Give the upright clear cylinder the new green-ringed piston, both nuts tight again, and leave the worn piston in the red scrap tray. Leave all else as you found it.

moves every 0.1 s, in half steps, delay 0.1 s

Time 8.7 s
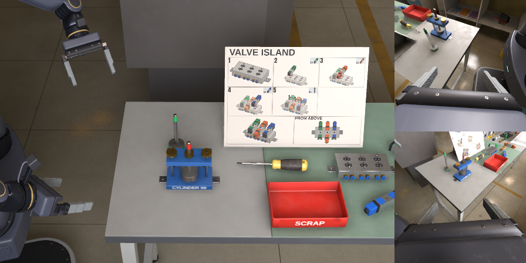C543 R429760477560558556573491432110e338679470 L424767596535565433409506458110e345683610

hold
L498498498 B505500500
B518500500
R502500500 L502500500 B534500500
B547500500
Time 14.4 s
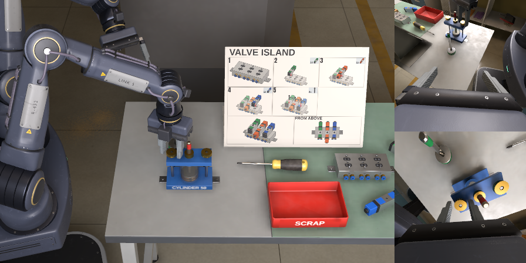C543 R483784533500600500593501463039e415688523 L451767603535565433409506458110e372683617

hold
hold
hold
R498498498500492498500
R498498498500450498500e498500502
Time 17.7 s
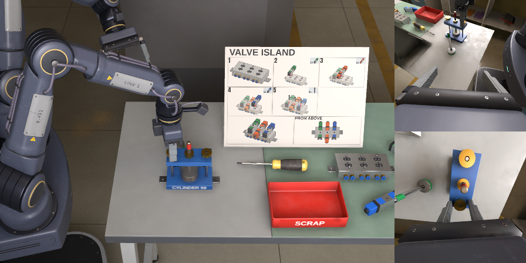C543 R483784533500600500521500402038e420684510 L451767603535565433409506458110e372683617

R500500498500500500500
hold
hold
R498498498
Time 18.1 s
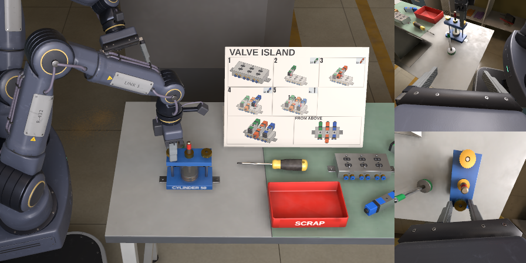C543 R483784533500600500521500402037e421684510 L451767603535565433409506458110e372683617

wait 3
R498500498500548500500e484510536
R498500498500598500500
R498498500500622500500
R500498498500624500500
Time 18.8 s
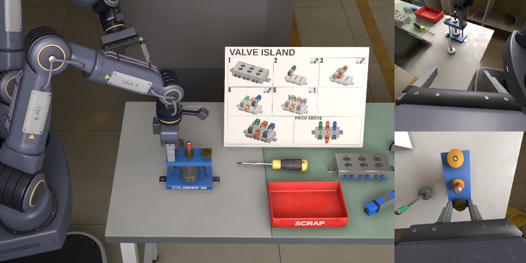C543 R483784533500600500477500403037e417687519 L451767603535565433409506458110e372683617

R500498498500622500500
R498500498500622500500
R498498498500622500500
R498500498500624500500
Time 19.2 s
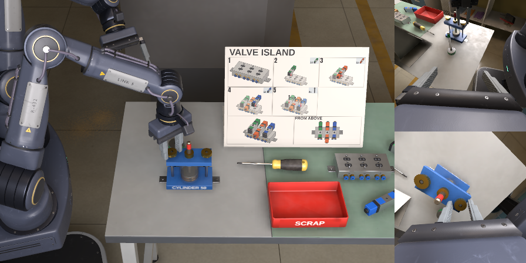C543 R483784533500600500416500446037e414690527 L451767603535565433409506458110e372683617

R498500498500626500500e484538556
R498500498500622500500
R500498496500622500500
R500498498500622500500
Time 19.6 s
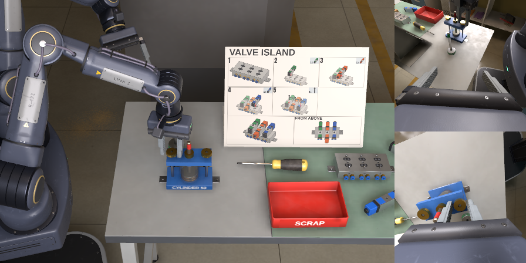C543 R483784533500600500409500541037e410699540 L451767603535565433409506458110e372683617

R498500498500624500500
R498500498500624500500
R498500496500626500500e500530526
R500498498502624500500e502510508
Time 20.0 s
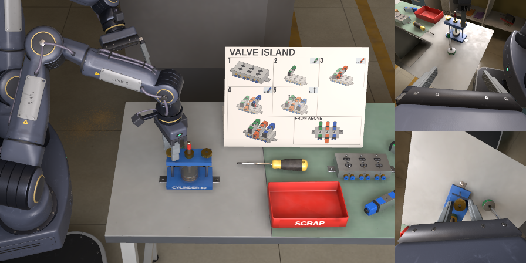C543 R483784533500600500463500593037e408705546 L451767603535565433409506458110e372683617

R498498498502622500500e502496496
R498500498500622500500e502498498
R498500498500626500500e502502502
R500498498500624500500e502500500
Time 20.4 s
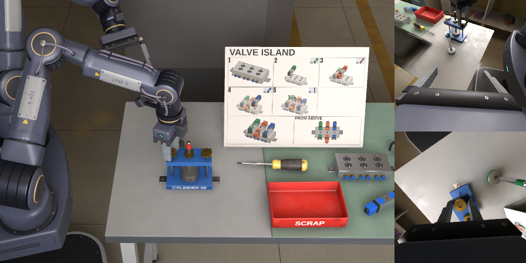C543 R483784533500600500549500587037e408706547 L451767603535565433409506458110e372683617

R500498496500624500500e502500500
R498500498500622500500e502500498
R498500498500624500500e500500500
R498498498502616500463e500494496
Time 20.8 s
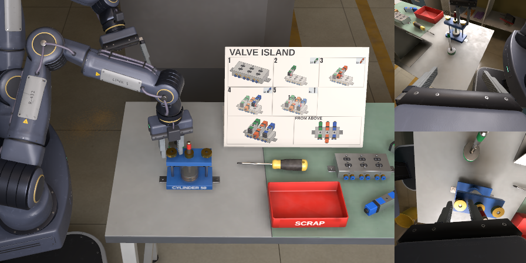C543 R483784533500600500600500507037e409707547 L451767603535565433409506458110e372683617

R500498498500576498500e502492494
R500500498500530500500
hold
hold
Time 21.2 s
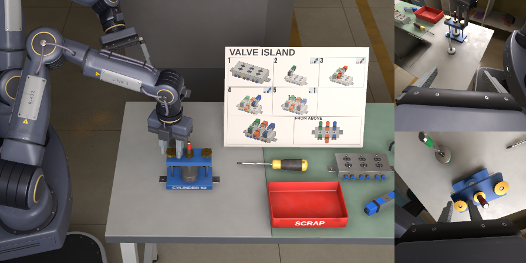C543 R483784533500600500593500463030e409706546 L451767603535565433409506458110e372683617

hold
R498498496500492500500
R498498496500450500500
R498498496500406500500
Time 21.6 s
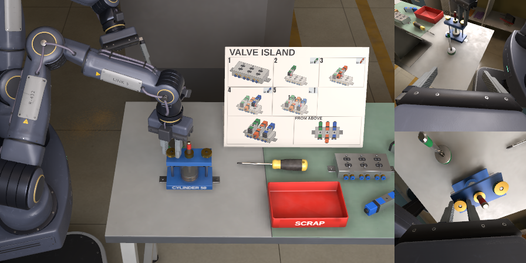C543 R483784533500600500594500465029e409705546 L451767603535565433409506458110e372683617

R498498496500382500500
R498498496500376500500
R498498496502376500500
R498498496502378500500
